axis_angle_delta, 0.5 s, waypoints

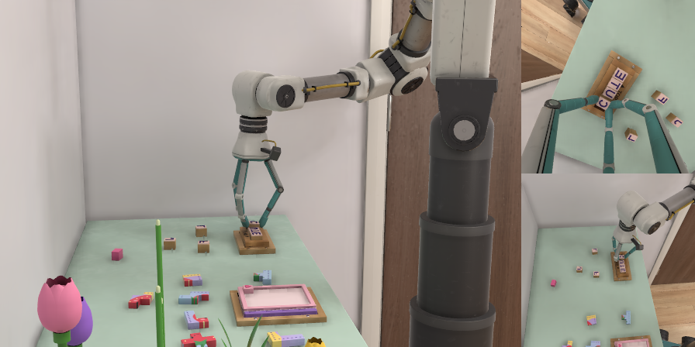R 424 -287 44, 6 -3 -100, 95 32 4, 14, tips 0 -27 200, 5 5 198, -5 5 199. Base. Camera 72 1223 466, 21 -96 -20, -98 -21 0

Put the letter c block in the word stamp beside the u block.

position: 0.1 0.4 -0.7; rotation: -0.33 0.94 0.00 3.6; gripper: 0.1; thumb: 0.0 1.3 -0.3; index: 0.1 -0.9 0.3; middle: -0.2 -0.9 0.0
base: 0.0 0.1 0.0
